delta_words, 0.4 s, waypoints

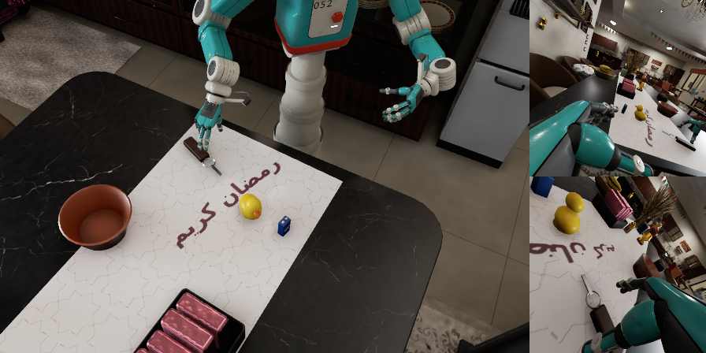R -105 922 790, 0 99 -13, -47 -11 -87, 63, tips 10 -8 81, 16 69 82, 4 70 83, -6 26 44, -14 26 40. L 299 822 824, -97 25 4, 5 3 100, 63, tips 10 8 81, 14 -69 82, 3 -70 83, -8 -70 80, -19 -69 68. Camera 1758, 2 81 59, 100 -2 0

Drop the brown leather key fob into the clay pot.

R left 40 up 8 away 20 tipnear 9 cw 28 tipright 17t500500500m499500500r500500501l500500500 L right 0 tipaway 0
